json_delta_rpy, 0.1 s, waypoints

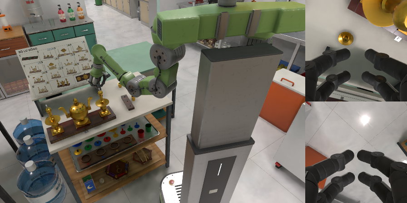R 388 -464 206, 22 -10 -97, 42 91 0, 3, tips 19 -10 146, 18 10 146, -18 10 147, -18 -10 147. L 479 553 199, 18 21 -96, -73 69 1, 19, tips 18 19 146, 18 -16 146, -18 -16 146, -18 16 145. Base. Camera -675 404 901, 78 -14 -61, -20 -98 -3

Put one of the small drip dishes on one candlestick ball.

{"right": {"position": {"x": -0.2, "y": -0.3, "z": 0.0}, "rotation": {"roll": 0.1, "pitch": 0.0, "yaw": 0.0}, "thumb": {"thumb_x": 0.0, "thumb_y": -0.2, "thumb_z": 0.1}, "index": {"index_x": 0.0, "index_y": 0.1, "index_z": 0.1}, "middle": {"middle_x": 0.0, "middle_y": 0.0, "middle_z": -0.3}, "ring": {"ring_x": 0.0, "ring_y": -0.3, "ring_z": 0.1}}, "left": {"position": {"x": 41.2, "y": 1.9, "z": -50.0}, "rotation": {"roll": 1.6, "pitch": -2.5, "yaw": 12.1}, "grip": 0.19, "thumb": {"thumb_x": 0.0, "thumb_y": 1.1, "thumb_z": 0.4}, "index": {"index_x": 0.0, "index_y": -4.1, "index_z": 1.3}, "middle": {"middle_x": 0.0, "middle_y": -5.1, "middle_z": 1.4}, "ring": {"ring_x": 0.0, "ring_y": 4.1, "ring_z": 1.4}}, "base": {"forward": 0.2, "left": 0.1, "turn_left": 0.0}}
